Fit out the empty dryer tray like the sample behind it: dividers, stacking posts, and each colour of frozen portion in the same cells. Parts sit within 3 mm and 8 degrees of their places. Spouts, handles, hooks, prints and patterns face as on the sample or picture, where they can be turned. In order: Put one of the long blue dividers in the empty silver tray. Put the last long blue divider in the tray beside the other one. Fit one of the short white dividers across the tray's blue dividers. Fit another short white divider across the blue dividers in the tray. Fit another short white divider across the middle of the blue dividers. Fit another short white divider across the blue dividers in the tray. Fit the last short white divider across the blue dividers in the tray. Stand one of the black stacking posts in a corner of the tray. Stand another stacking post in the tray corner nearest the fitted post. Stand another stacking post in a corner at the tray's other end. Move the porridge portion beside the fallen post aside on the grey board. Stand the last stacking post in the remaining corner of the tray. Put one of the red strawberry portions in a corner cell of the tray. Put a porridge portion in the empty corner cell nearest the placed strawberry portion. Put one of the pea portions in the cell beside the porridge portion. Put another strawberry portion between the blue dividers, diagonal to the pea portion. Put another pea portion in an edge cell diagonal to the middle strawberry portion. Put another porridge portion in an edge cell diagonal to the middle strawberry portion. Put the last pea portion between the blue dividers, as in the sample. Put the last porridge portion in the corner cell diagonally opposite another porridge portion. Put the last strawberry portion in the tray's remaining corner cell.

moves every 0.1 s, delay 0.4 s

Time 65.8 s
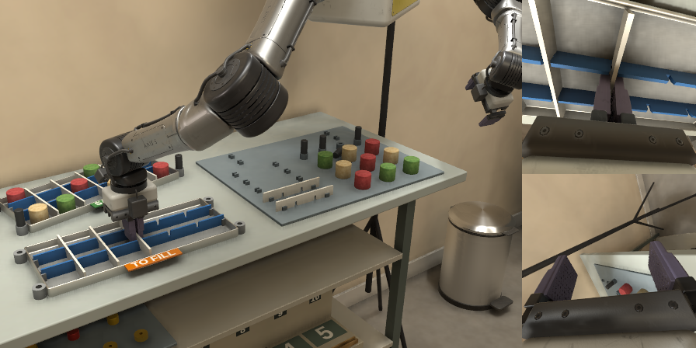C524 R638619625493569572523571433094e657557667 L434652516500600500584500555003e493565475

L500500500500500500523
hold
hold
hold
hold
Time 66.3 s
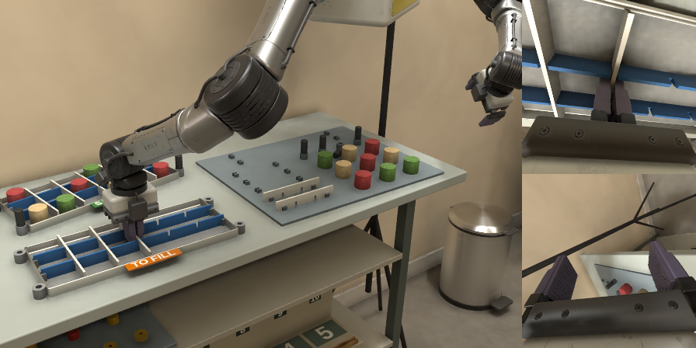C524 R638619625493569572523571433094e657557667 L434653516500600500584500555003e493566476

hold
hold
hold
hold
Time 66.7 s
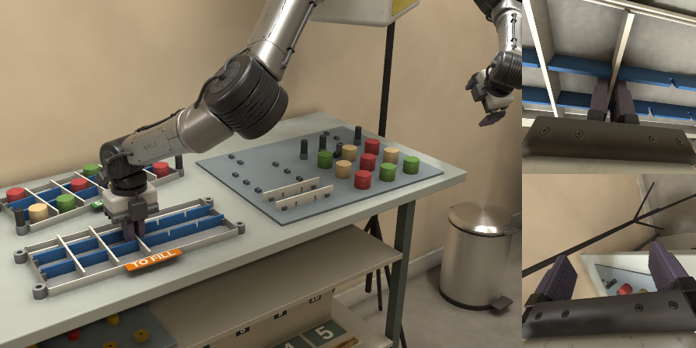C524 R638619625493569572523571433094e657557667 L434653516500600500584500555013e493566476

L500493500
L501484501
L511479507500496500500
L525480517500491500500e511490490
L539486526500484500500e519499493
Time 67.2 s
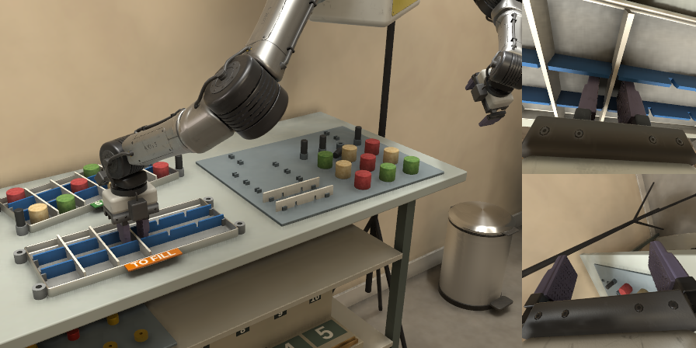C524 R638619625493569572523571433094e657557667 L434653516500600500584500555026e493566476

L548494532500477500500e526510498
L550498534500473500500e531519503
L548500533500472500500e535525507
L544500530500471500500e538528511
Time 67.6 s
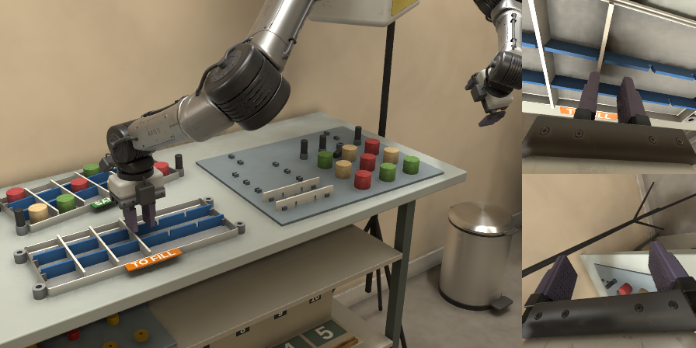C524 R638619625493569572523571433094e657557667 L440645519500600500580500560026e494561472

L543500529501471500500
L542501528501471500500
L541501528500471499500
L542500529500471499500
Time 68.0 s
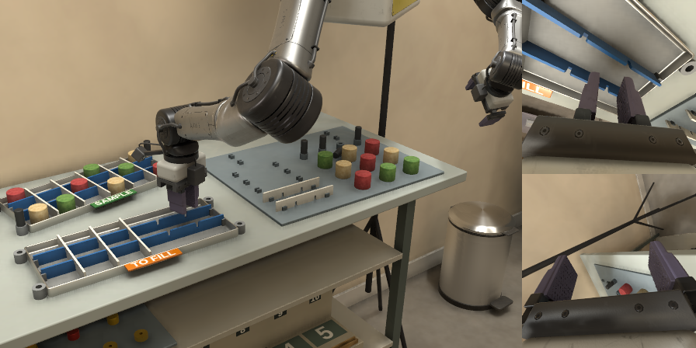C524 R638619625493569572523571434094e657557667 L463643535499600500547501588026e512571474

L543500530500471500500
L546501531500472500500
L548501532500472500500
L548500532500475500500
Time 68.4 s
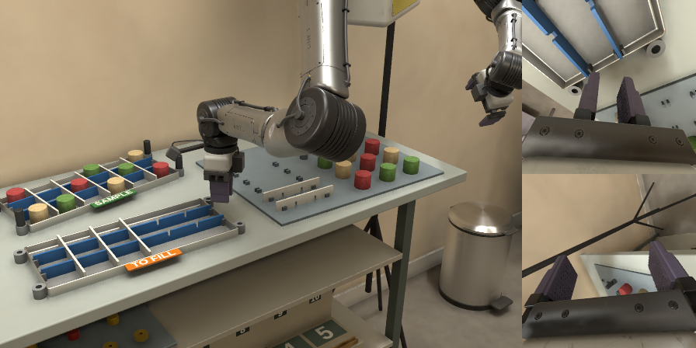C524 R638619625493569572523571433094e658557667 L479644545500600500511500599026e526580480

L545500531500479500500
L535501524500485500500
L524501516500492500500
L512501508
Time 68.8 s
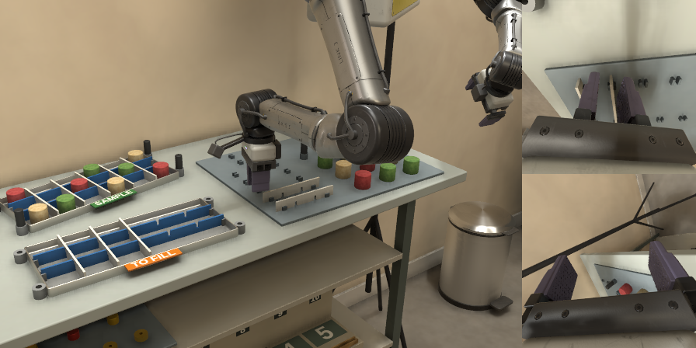C524 R638619625493569572523571434094e657557667 L499644559500600500467500595026e550588495

hold
hold
hold
L500508499500500499488e496501498
